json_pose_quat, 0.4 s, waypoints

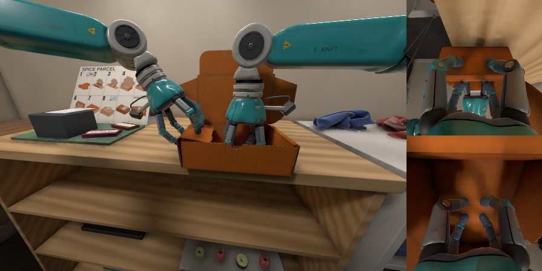R 477 -58 15, 1 1 -100, -68 73 0, 33, tips 0 -23 123, 23 0 123, 0 23 123, -24 0 123. L 477 67 63, -1 -56 -83, 73 56 -39, 56, tips 0 35 123, 35 0 123, 0 -35 123, -35 0 123. Base. Camera 170 8 162, 94 8 -33, 9 -100 0
{"right": {"position": [0.477, -0.058, 0.015], "rotation": [0.004, -0.368, 0.930, 0.001], "gripper": 0.033, "thumb": [0.000, -0.023, 0.123], "index": [0.023, 0.000, 0.123], "middle": [0.000, 0.023, 0.123], "ring": [-0.024, 0.000, 0.123]}, "left": {"position": [0.477, 0.067, 0.063], "rotation": [0.112, 0.383, 0.876, -0.273], "gripper": 0.056, "thumb": [0.000, 0.035, 0.123], "index": [0.035, 0.000, 0.123], "middle": [0.000, -0.035, 0.123], "ring": [-0.035, 0.000, 0.123]}, "base": [0.000, 0.000, 0.000]}

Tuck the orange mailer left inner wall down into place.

{"right": {"position": [0.477, -0.059, 0.018], "rotation": [0.003, -0.368, 0.930, 0.005], "gripper": 0.034, "thumb": [0.000, -0.023, 0.124], "index": [0.024, 0.000, 0.125], "ring": [-0.023, 0.000, 0.123]}, "left": {"position": [0.478, 0.066, 0.061], "rotation": [0.111, 0.383, 0.876, -0.270], "gripper": 0.055, "thumb": [0.000, 0.034, 0.123], "index": [0.034, 0.000, 0.123]}}
